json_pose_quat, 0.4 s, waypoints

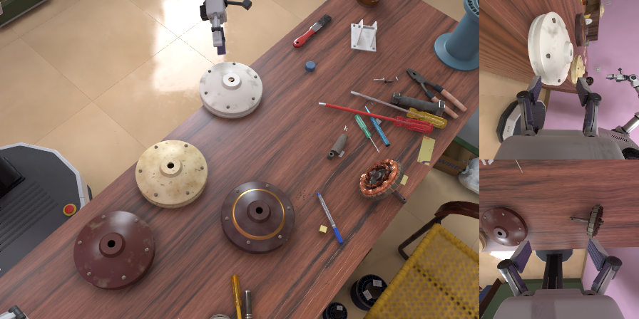R 661 -97 239, 0 0 -100, 0 -100 0, 96. L 375 744 68, 70 -61 -38, 14 -40 90, 63. Camera 949 106 1006, -27 38 -89, 74 67 6
{"right": {"position": [0.661, -0.097, 0.239], "rotation": [0.001, 1.000, 0.000, -0.001], "gripper": 0.096}, "left": {"position": [0.375, 0.744, 0.068], "rotation": [0.479, 0.789, 0.263, 0.281], "gripper": 0.063}}

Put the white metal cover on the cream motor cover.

{"left": {"position": [0.377, 0.737, 0.028], "rotation": [0.579, 0.632, 0.381, 0.347]}}
